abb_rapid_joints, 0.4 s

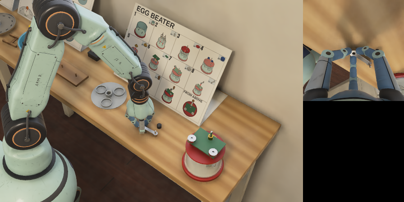R joints 30 13 130 9 30 36, 292 -179 16, 0 0 -100, 28 -96 0, 13, tips 0 -14 144, 13 8 144, -12 6 144. Torso joints 249. Base. Camera -356 -758 1170, 50 41 -76, 63 -78 0
MoveAbsJ [29.8,12.5,130.1,8.8,29.6,36.4], vmax, fine, tool0;
g_MoveTo 12.8;
Set_thumb [0.0,-14.0,144.0];
Set_index [12.9,8.1,144.3];
Set_middle [-12.4,6.3,143.7];
Set_torso [249.0];
Set_base [0.0,0.0,0.0];

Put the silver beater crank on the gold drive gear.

MoveAbsJ [32.1,8.6,127.2,7.9,36.4,29.9], vmax, fine, tool0;
g_MoveTo 0.4;
Set_thumb [0.0,0.2,135.7];
Set_index [-8.1,-5.0,130.3];
Set_middle [7.6,-4.4,130.1];
Set_base [0.0,0.1,0.0];
